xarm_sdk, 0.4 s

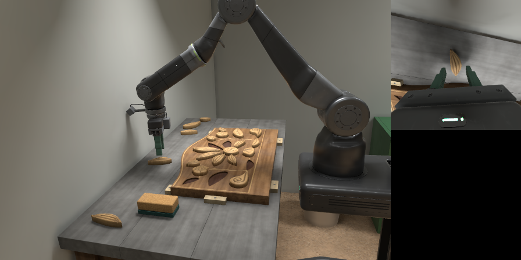R 644 20 856, -1 0 -100, 27 -96 0, 48. Base. Camera 213 954 1259, 29 -90 -32, -96 -28 -7
arm.set_servo_cartesian([644.1, 20.3, 855.8, -180.0, 0.3, 15.7])
arm.set_gripper_position(372)
base.move(0.0, 0.0, 0.0)

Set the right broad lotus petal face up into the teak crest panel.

arm.set_servo_cartesian([644.0, 21.0, 854.1, -179.9, 0.1, 15.9])
base.move(0.0, 0.2, 0.0)
